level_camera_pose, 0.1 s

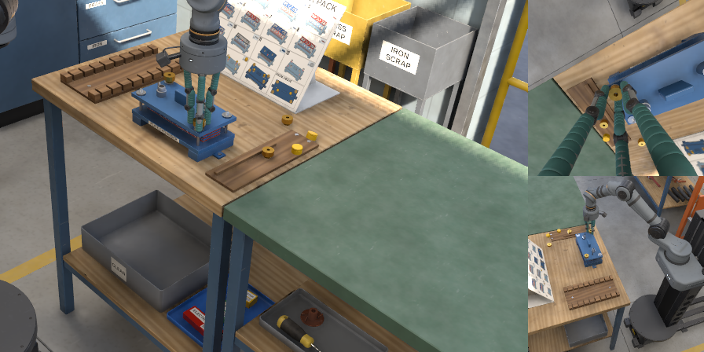R -62 851 1438, 0 100 -1, -89 0 45, 27. Base. Camera 1812, 6 57 82, 100 -10 0
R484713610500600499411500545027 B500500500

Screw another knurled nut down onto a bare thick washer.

R485713610500600499442500581020
